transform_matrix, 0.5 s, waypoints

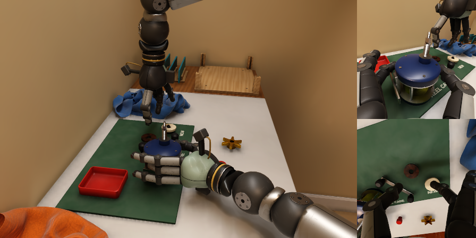R 646 -387 82, 1 0 -100, -17 -99 0, 55, tips 0 -37 145, 23 97 134, 0 36 147, -23 102 129. L 585 -214 69, 81 -58 -8, -58 -81 0, 80, tips 0 52 145, 23 -77 145, 0 -46 147, -23 -77 145. Base. Camera 486 369 447, 10 -89 -44, -99 -13 3
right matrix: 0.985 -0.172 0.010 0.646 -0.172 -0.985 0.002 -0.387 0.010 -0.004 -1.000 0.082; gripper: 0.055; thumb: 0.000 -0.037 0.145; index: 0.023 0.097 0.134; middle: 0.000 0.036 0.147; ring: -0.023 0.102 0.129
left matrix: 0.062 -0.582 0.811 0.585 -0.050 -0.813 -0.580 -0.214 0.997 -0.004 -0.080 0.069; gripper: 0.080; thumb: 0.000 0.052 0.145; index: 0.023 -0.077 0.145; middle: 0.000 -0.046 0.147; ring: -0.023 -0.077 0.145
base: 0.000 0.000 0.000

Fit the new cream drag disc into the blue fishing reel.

right matrix: 0.460 -0.888 0.002 0.609 -0.888 -0.460 0.005 -0.428 -0.004 -0.004 -1.000 0.084; gripper: 0.054; index: 0.023 0.103 0.129; middle: 0.000 0.035 0.147; ring: -0.023 0.102 0.130
left matrix: 0.063 -0.581 0.811 0.585 -0.049 -0.814 -0.579 -0.214 0.997 -0.003 -0.080 0.070; gripper: 0.065; thumb: 0.000 0.013 0.138; middle: 0.000 0.013 0.126
